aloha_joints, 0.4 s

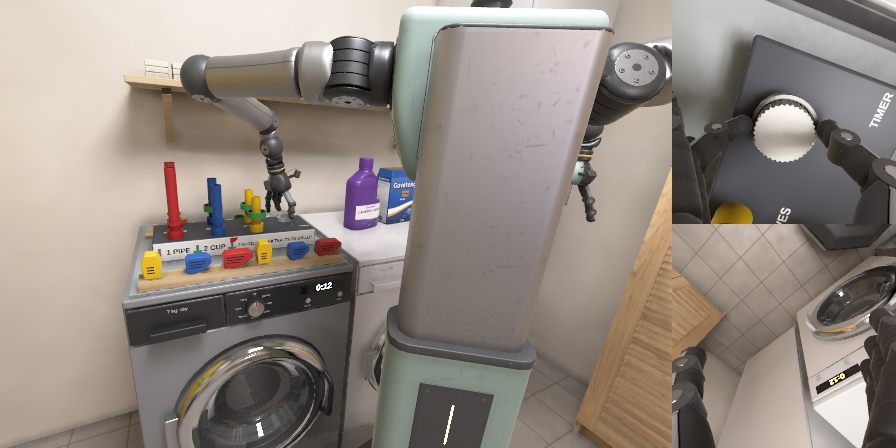R joints -25 111 19 142 -71 6 61, 325 -350 211, 0 -1 -100, 0 100 -1, 126, tips 0 -75 145, 23 74 147, 0 74 147, -23 74 147. L joints 75 85 -93 102 -60 1 156, 447 480 97, 17 -16 -97, -64 -77 1, 52, tips 0 36 145, 23 -88 141, 0 -34 146, -23 -80 144. Torso joints 839. Base. Camera -610 156 409, 95 12 -30, 15 -99 6
[1.312, 1.491, -1.627, 1.787, -1.052, 0.020, 2.724, 0.42, 0.000, 0.036, 0.145, 0.023, -0.088, 0.141, 0.000, -0.034, 0.146, -0.023, -0.080, 0.144, -0.431, 1.933, 0.328, 2.482, -1.238, 0.098, 1.065, 1.00, 0.000, -0.075, 0.145, 0.023, 0.074, 0.147, 0.000, 0.074, 0.147, -0.023, 0.074, 0.147, 0.839, 0.000, 0.000, 0.000]

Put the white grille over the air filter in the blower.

[1.346, 1.513, -1.588, 1.827, -1.127, 0.020, 2.711, 0.58, 0.000, 0.046, 0.145, 0.023, -0.101, 0.131, 0.000, -0.044, 0.147, -0.023, -0.099, 0.131, -0.430, 1.931, 0.327, 2.483, -1.239, 0.098, 1.065, 1.00, 0.000, -0.075, 0.145, 0.023, 0.074, 0.147, 0.000, 0.074, 0.147, -0.023, 0.074, 0.147, 0.839, 0.000, 0.000, 0.000]
